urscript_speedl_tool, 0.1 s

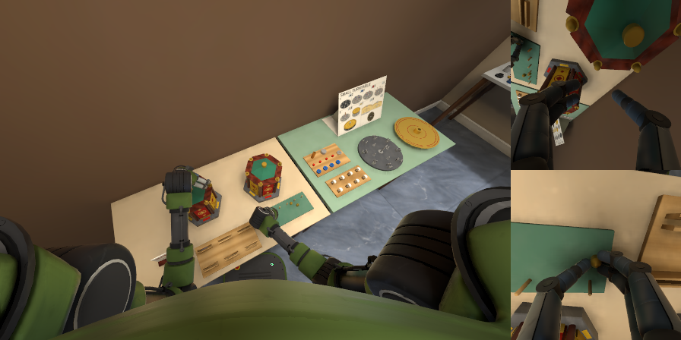R 63 994 238, -6 100 -4, -80 -7 -60, 7, tips 0 -15 147, 12 11 148, -12 8 148. L -244 724 368, 25 91 33, -80 0 60, 46, tips 0 32 146, 12 -31 146, -12 -31 147. Base. Head -3 60. Camera 1823, 0 87 50, 100 0 0

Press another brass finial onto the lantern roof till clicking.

speedl(in_tool([0.000, 0.000, 0.000, 0.00, 0.00, 0.00]), a=5) # right
rq_move(255) # right
set_thumb([0.000, 0.035, -0.012]) # right
set_index([0.000, -0.025, -0.008]) # right
set_middle([0.000, -0.023, -0.008]) # right
speedl(in_tool([0.000, 0.000, 0.000, 0.00, 0.00, 0.00]), a=5) # left
rq_move(161) # left
set_thumb([0.000, 0.000, 0.000]) # left
set_index([0.000, 0.000, 0.000]) # left
set_middle([0.000, 0.000, 0.000]) # left
set_base([0.000, 0.000, 0.00])
set_head([0.00, 0.00])
